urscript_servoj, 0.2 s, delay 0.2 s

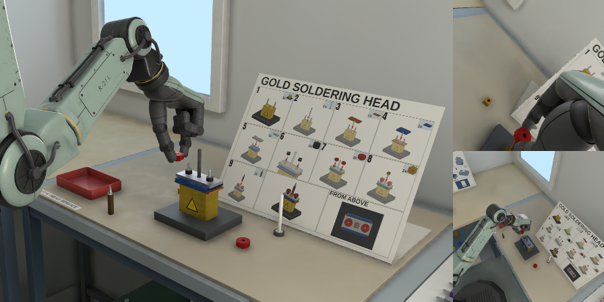R joints -28 3 115 -15 -83 8, 539 193 996, 4 -14 -99, 97 24 1, 9, tips 20 37 148, 21 76 150, 8 54 76, -13 52 67. Torso joints 786. Camera -101 -682 1360, 63 71 -32, 76 -65 4
servoj([-0.4871, 0.0551, 2.0105, -0.2633, -1.4501, 0.1459])
rq_move(235)
set_thumb([0.020, 0.037, 0.148])
set_index([0.021, 0.076, 0.150])
set_middle([0.008, 0.054, 0.076])
set_ring([-0.013, 0.052, 0.067])
set_torso([0.786])

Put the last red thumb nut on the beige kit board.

servoj([-0.6584, 0.0724, 1.8016, -0.4016, -1.3402, 0.4108])
rq_move(255)
set_thumb([0.021, 0.053, 0.144])
set_index([0.023, 0.060, 0.146])
set_ring([-0.013, 0.052, 0.068])
